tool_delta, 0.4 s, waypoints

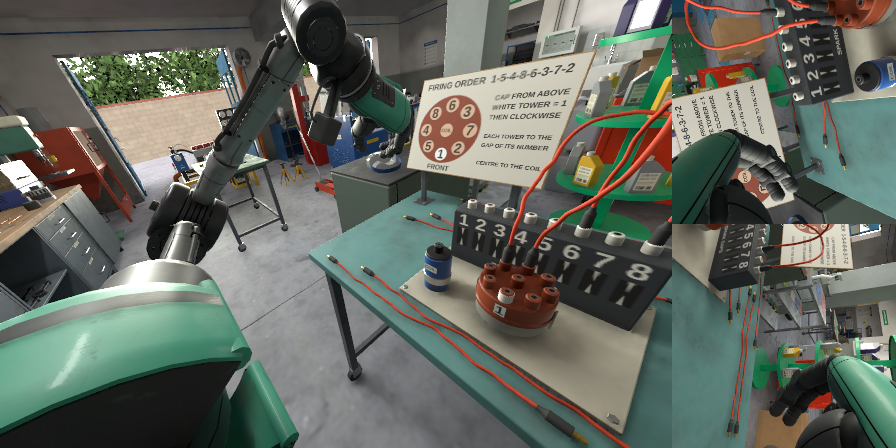R 513 103 -163, 61 78 12, -9 -8 99, 24, tips 15 27 124, 24 66 126, 6 66 126, -10 41 65, -22 39 59. L 53 97 429, -17 64 75, -97 -25 -1, 24, tips 15 -27 124, 24 -66 125, 7 -66 125, -10 -40 66, -21 -39 60. Base. Head 51 22. Camera 1242, -8 49 87, 99 17 0

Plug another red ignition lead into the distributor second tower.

R500500500500500500499t500500501i500499500m500500499r500500500l500500499 L500500500500500500499t500500500r500500500l500500500 B506622467
